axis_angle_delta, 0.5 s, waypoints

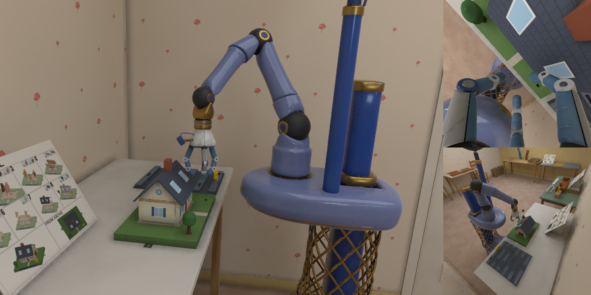R 361 118 147, -3 11 -99, 33 -94 -11, 48, tips 0 -32 146, 28 16 146, -28 16 146. Base. Camera 161 1259 522, 12 -96 -24, -99 -13 5

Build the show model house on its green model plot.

position: -0.3 -10.3 -1.4; rotation: 0.30 0.22 -0.93 34.7; gripper: 4.8; thumb: 0.0 0.1 0.0; index: 0.0 0.0 0.0; middle: 0.1 0.0 0.0
base: 0.0 0.0 0.0
